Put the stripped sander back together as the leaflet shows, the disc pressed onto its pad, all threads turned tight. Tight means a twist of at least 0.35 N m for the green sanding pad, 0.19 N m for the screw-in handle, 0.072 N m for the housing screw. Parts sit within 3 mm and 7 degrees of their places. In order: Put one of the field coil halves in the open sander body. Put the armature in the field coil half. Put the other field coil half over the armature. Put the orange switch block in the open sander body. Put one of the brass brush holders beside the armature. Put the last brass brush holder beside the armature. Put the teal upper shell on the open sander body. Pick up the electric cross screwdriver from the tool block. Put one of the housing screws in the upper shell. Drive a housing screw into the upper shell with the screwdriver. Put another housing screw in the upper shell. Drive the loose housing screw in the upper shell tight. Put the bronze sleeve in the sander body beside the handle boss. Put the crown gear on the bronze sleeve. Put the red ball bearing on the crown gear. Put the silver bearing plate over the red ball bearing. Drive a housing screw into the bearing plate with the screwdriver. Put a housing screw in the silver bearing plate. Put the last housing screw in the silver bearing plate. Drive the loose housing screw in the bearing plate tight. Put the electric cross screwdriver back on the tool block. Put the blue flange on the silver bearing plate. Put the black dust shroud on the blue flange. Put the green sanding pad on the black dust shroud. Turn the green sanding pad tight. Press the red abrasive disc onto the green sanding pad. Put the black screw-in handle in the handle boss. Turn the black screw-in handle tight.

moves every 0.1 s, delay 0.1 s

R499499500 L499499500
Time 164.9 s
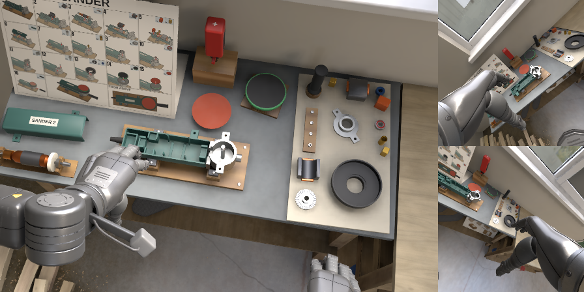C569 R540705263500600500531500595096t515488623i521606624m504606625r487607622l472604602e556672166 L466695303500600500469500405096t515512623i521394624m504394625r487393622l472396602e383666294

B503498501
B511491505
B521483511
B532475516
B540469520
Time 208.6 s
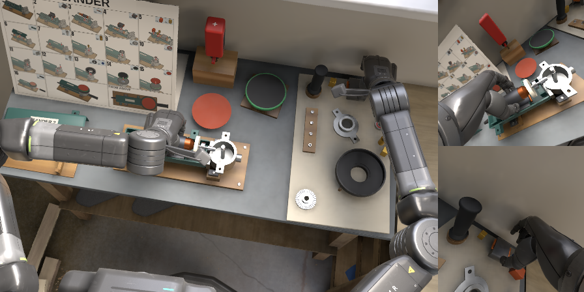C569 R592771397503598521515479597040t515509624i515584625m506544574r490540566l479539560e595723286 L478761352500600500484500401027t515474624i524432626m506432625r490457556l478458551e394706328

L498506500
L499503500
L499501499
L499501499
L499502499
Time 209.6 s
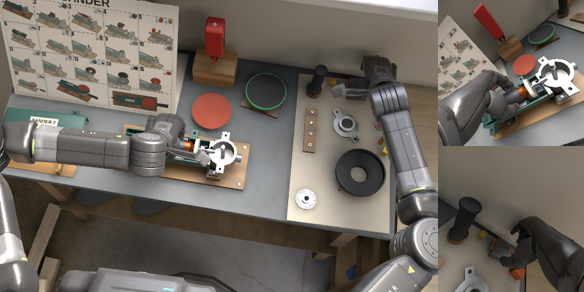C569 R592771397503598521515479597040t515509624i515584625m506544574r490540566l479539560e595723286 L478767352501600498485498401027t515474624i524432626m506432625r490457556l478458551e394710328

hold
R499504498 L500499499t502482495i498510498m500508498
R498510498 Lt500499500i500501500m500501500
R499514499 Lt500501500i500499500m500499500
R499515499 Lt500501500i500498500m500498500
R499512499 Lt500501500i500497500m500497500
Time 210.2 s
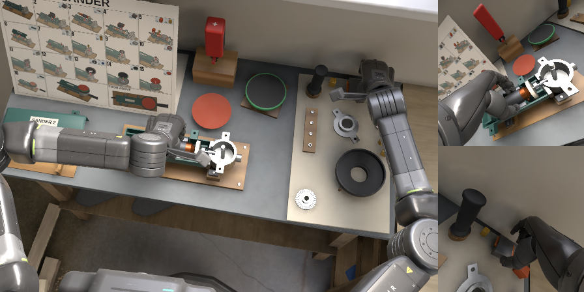C569 R592776397503598520515479597040t515509624i515584625m506544574r490540566l479539560e595725286 L478767352501600498485499401030t515476624i524431626m507431625r490457556l478458551e394710328

R498508499 L498497499t500503500i500497500m500497500
R499503499 L497489499t500508500i500492500m500492500r500502503l500502502
R499500499 L493481500t500512500i500488500m500487500r500503504l501503503
L479481504t500515500i500485500m500483500r500502506l500502505e479488491
L463488508t500516500i500485500m500484500e466491484
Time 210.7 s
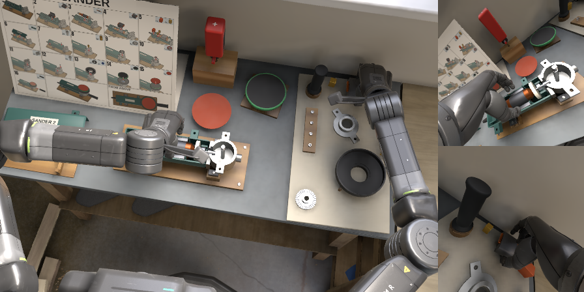C569 R592780397503598521515479597040t515509624i515584625m506544574r490540566l479539560e594727286 L476762353501600498485499401050t515485625i524420626m507419626r490460559l479461553e393708328

L453496510m500491500r500500503l500500502e458498478
L449503511500499500500r500500502l501500502e458503475
L448504512r500500502e460504472
L448505512r500500502e461504469
L449505511r500500502l500500502e465503468
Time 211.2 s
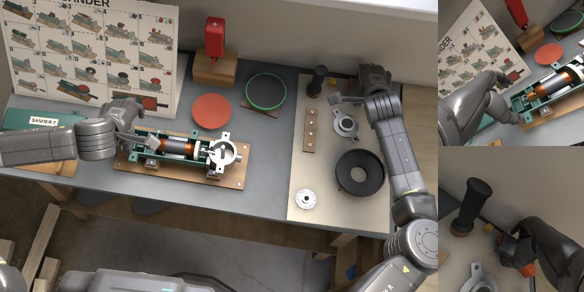C569 R592780397503598520515479597040t515510624i515584625m506544574r490540566l479539560e594727286 L451761359501600498486499401076t515499625i524408626m507408626r490460564l479461558e373707316

L449505511501499501500
L449505512
L449505512
L449505512
L449505511501499500500
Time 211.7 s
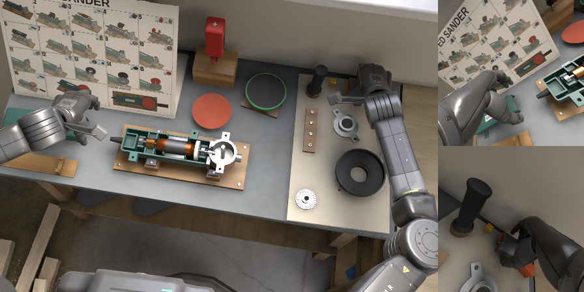C569 R592780397503598521515479597040t515510624i515584625m506544574r490540566l479539560e594727286 L424765365500600499487499401076t515499625i524408626m507408626r490460566l479461559e356709299

L450505512
L451505511
L454506511
L461507509500499501500
L476509505
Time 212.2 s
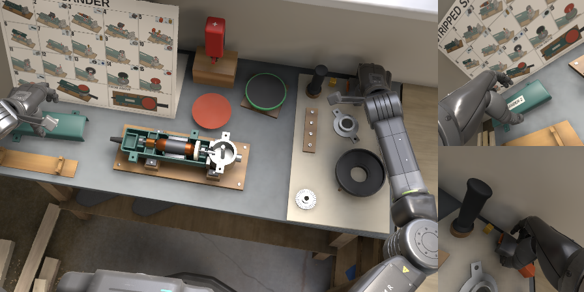C569 R592780397503598521515479597040t515510624i515584625m506544574r490540566l479539560e594727286 L399768371501600500488500401076t515499625i524408626m507408626r490460566l479461559e348710285

L491510501
L500507499
hold
hold
hold
hold
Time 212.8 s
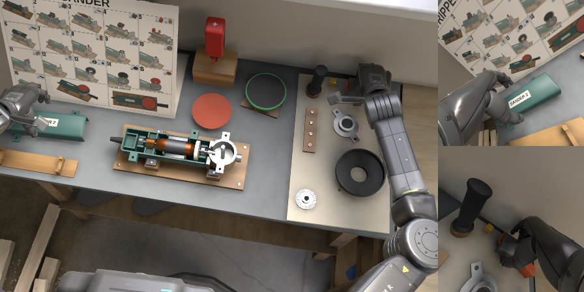C569 R592780397503598521515479597040t515510624i515584625m506544574r490540566l479539560e594727286 L395772372500600499488499401076t515499625i524408626m507408626r490460566l479461559e348711284

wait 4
L502499499
hold
hold
hold
Rt500507500i500494500
Rt500512500i500488500
Rt500512500i500488500
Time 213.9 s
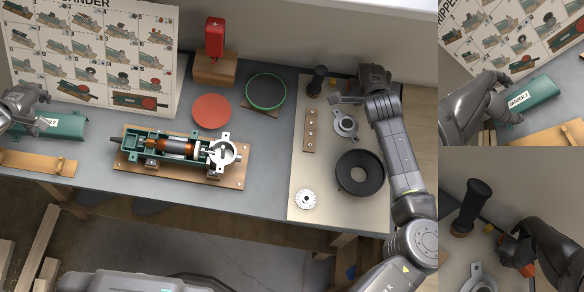C569 R592780397503598521515479597038t515510624i515583625m506544574r490540566l479539560e594727286 L395772372500600499488499401076t515499625i524408626m507408626r490460566l479461559e348711284

Rt500499500i500498500 L500498499
Rt501507499i501492499m500500499r500500499l500500499
Rt501516497i502484497m500500497r500500497l501500497
Rt501522496i502479496
Rm500500497r500500497
Rt501523496i502478496m500500497r500500497l501500497
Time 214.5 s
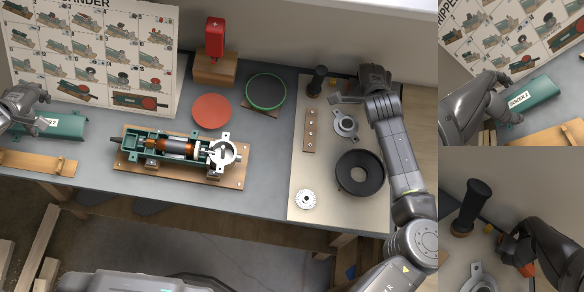C569 R592780397503598521515479597030t515515624i515577625m506544572r490540564l479539557e594727286 L395772372500600499488499401076t515499625i524408626m507408626r490460566l479461559e348711284

Rm500500497
Rm500500497r500500497
Rm500500497r500500497l500500498
hold
R500494499m500500497r500501498l500501498
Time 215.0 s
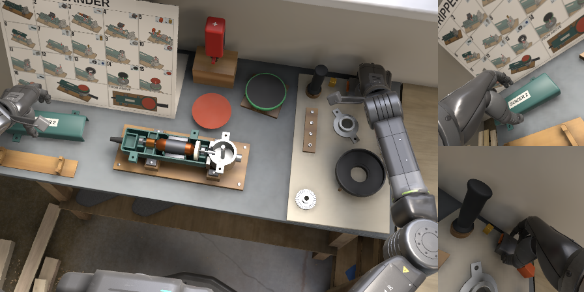C569 R592779397503598521515479597030t515516625i514577625m506544567r490540559l479539554e594727286 L395772372500600499488499401076t515499625i524408626m507408626r490460566l479461559e348711284

R500483499
R499470499
R497460498t501517496i502486496m500501498r499501499l500501499
R493454497t501507499i501494499m500501499r499501499
R487453494499500500500t499488504i498512504m500498507r500498506l501498505e505479498
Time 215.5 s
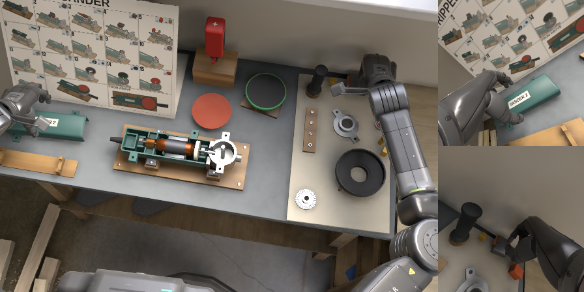C569 R591764397503598521515479597000t516539620i517555621m506545563r490541557l479541552e596721285 L395772372500600499488499401076t515499625i524408626m507408626r490460566l479461559e348711284

R484464493m500499511r500499505e504482499 Le501496499
R490481495t499488503i498511503l500499507
Rm500501504r500500502
Rm500501502r500500502
Rr500500502
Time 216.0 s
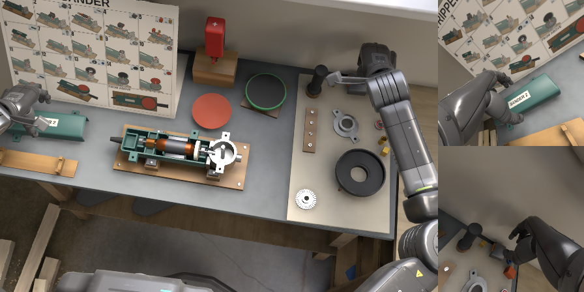C569 R586755395503598520515480597015t515526624i515568625m506543573r490540563l479539559e597716285 L395772372500600499488499401076t515499625i524408626m507408626r490460566l479461559e348710284

Rr500500502
R502504499
R505513500r500500502
R508521501
R509524501501499500500
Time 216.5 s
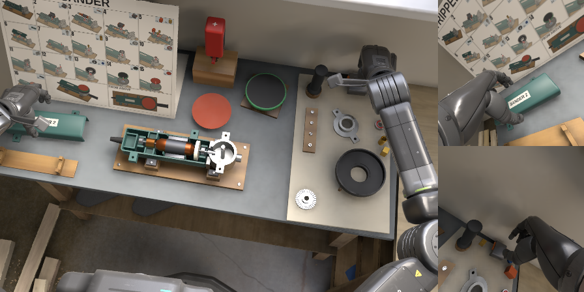C569 R588760395503598520515480597015t515526624i515568625m506544574r490540566l479539560e597719285 L395772372500600499488499401076t515499625i524408626m507408626r490460566l479461559e348710284

R509525501
R509525501
R507523502500499500500
R506521501
R504516500
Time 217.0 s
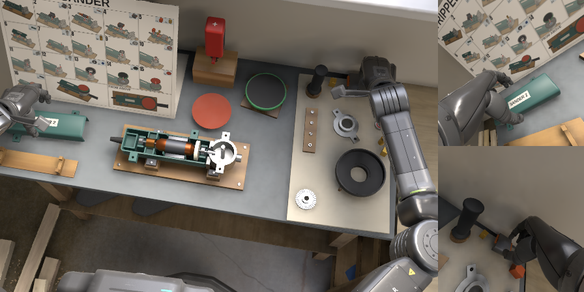C569 R592773397503598520513480597015t515526624i515568625m506544574r490540566l479539560e595724285 L395772372500600499488499401076t515499625i524408626m507408626r490460566l479461559e348710284

R502511499
R501507499
R500507499
R500504499
R500503499500500500500
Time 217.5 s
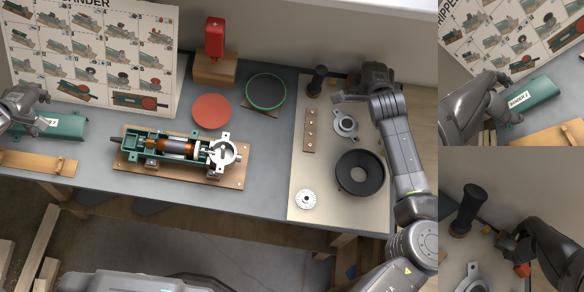C569 R593777397503598521513479597015t515526624i515567625m506544574r490540566l479539560e595726285 L395772372500600500488500401076t515499625i524408626m507408626r490460566l479461559e348710284

R500503496
R499503491
R499503488
R499502487i501497500e508497490
R499502486i501496500
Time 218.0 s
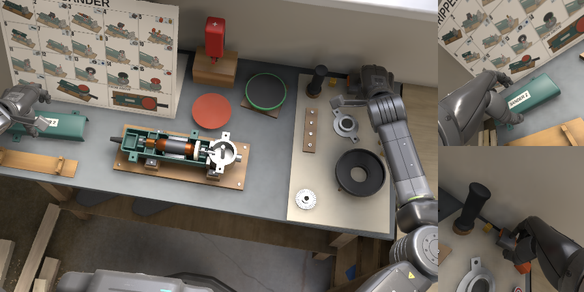C569 R592777394503598522513478597017t515526624i514571626m506544575r490540566l479539560e597727283 L395772372500600499488499401076t515499625i524408626m507408626r490460566l479461559e348710284

R499502486
R499503487i501495499
R499503487i501494499
R499503487i501493499
R500503487i500493499
